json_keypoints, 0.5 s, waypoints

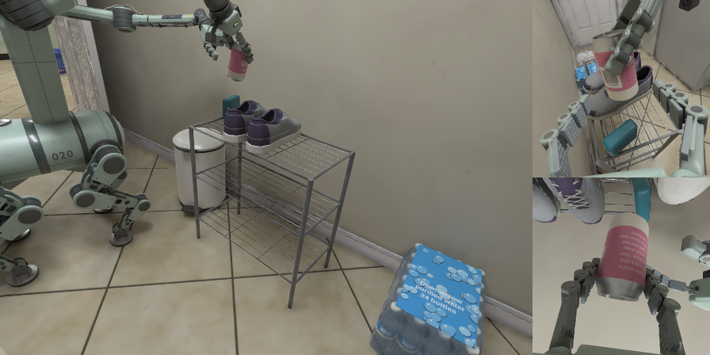R 614 -394 784, 63 27 -73, -13 96 24, 63. L 611 -319 760, -9 -90 -43, -99 5 12, 94. Camera 4 -1240 916, 58 64 -50, 77 -64 6
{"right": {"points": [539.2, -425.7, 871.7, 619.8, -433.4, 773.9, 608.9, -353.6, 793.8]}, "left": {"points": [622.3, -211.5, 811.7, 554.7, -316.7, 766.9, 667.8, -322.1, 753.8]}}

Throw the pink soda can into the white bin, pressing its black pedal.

{"right": {"points": [539.3, -425.8, 871.6, 619.6, -431.8, 774.2, 609.2, -355.5, 793.2]}, "left": {"points": [618.7, -246.2, 795.7, 551.0, -351.4, 750.9, 664.1, -356.8, 737.8]}}
